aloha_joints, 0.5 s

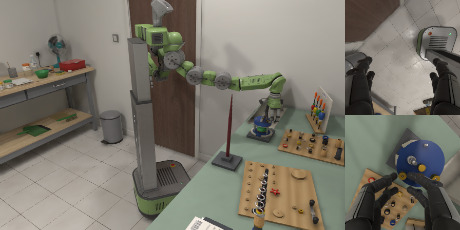R joints 33 53 18 29 43 -124 -65, 596 -530 128, 0 0 -100, 26 97 0, 20, tips 18 -18 147, 18 18 147, -18 17 147, -18 -18 146. L joints 99 -58 94 78 117 151 108, 37 471 124, 0 0 -100, 0 -100 0, 126, tips 18 74 147, 18 -74 147, -18 -74 147, -18 74 147. Torso joints 701. Base. Camera -387 -1713 820, 26 87 -41, 96 -29 -3
[1.733, -1.014, 1.641, 1.364, 2.040, 2.644, 1.878, 1.00, 0.018, 0.074, 0.147, 0.018, -0.074, 0.147, -0.018, -0.074, 0.147, -0.018, 0.074, 0.147, 0.573, 0.924, 0.310, 0.508, 0.757, -2.161, -1.132, 0.16, 0.018, -0.018, 0.147, 0.018, 0.018, 0.147, -0.018, 0.017, 0.147, -0.018, -0.018, 0.146, 0.701, 0.000, 0.000, 0.000]

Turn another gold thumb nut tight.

[1.733, -1.014, 1.640, 1.365, 2.041, 2.644, 1.879, 1.00, 0.018, 0.074, 0.147, 0.018, -0.074, 0.147, -0.018, -0.074, 0.147, -0.018, 0.074, 0.147, 0.557, 0.884, 0.298, 0.605, 0.803, -2.236, -1.765, 0.16, 0.018, -0.018, 0.147, 0.018, 0.018, 0.147, -0.018, 0.017, 0.146, -0.018, -0.017, 0.146, 0.702, 0.000, 0.000, 0.000]
